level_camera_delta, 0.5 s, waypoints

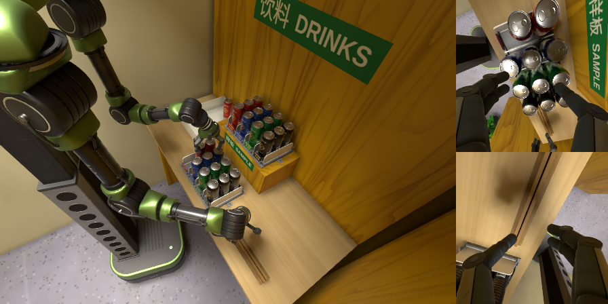R 92 880 323, 0 100 -1, -48 -1 -88, 49, tips 0 -33 145, 12 32 146, -12 33 146. L -38 772 659, -1 100 0, 99 1 15, 73, tips 0 46 145, 12 -44 146, -12 -44 146. Base. Camera 1010, 5 77 64, 100 -6 0

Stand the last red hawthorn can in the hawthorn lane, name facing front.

R500500500500500500501t500500500i500500500m500500500 L542497707501420500501t500501500i500500500m500500500 B500500500
